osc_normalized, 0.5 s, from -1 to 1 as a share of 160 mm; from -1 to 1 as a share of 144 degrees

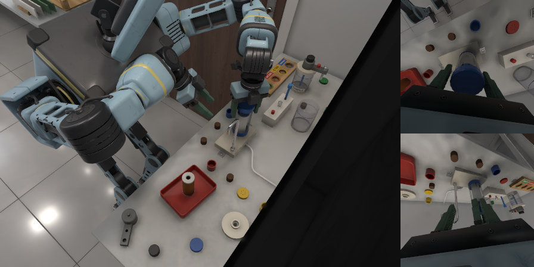R 411 88 176, 56 32 -76, -50 87 0, 56. L 499 176 133, -1 0 -100, 63 78 -1, 69. Base. Camera 728 -444 821, -34 52 -78, 82 57 2

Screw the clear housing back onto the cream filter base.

[0.000, 0.000, 0.000, 0.000, 0.000, 0.000, -0.03, 0.000, 0.001, 0.003, 0.002, 0.004, 0.437, -0.25, 0.000, 0.000, 0.000]
